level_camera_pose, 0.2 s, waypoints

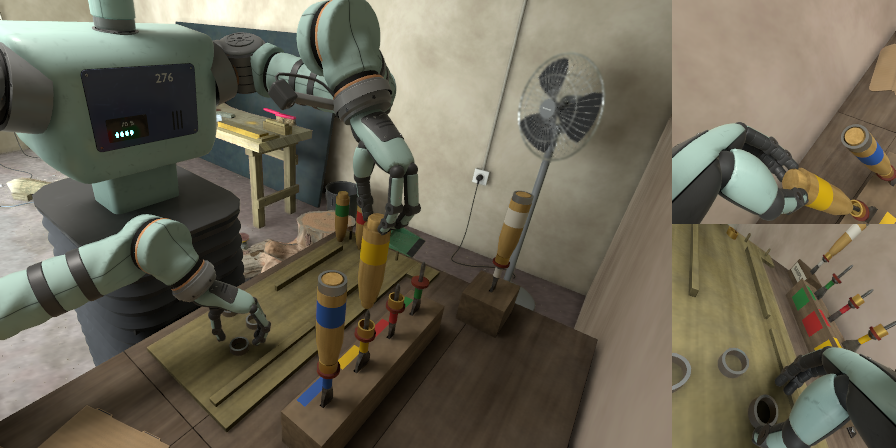R -135 463 451, 0 100 -1, 100 0 1, 44, tips 13 11 104, 20 67 105, 5 67 105. L 58 198 378, 0 100 -1, -65 1 76, 16, tips 13 -23 104, 20 -53 106, 5 -52 105. Base. Camera 491, 2 48 88, 100 -5 0
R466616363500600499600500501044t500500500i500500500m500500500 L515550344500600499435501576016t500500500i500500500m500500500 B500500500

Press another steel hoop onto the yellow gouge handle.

R466617363500600499600500501035t500505500i500495500m500495500 L515550344500600499435501576002t502484495i499509497m500505498
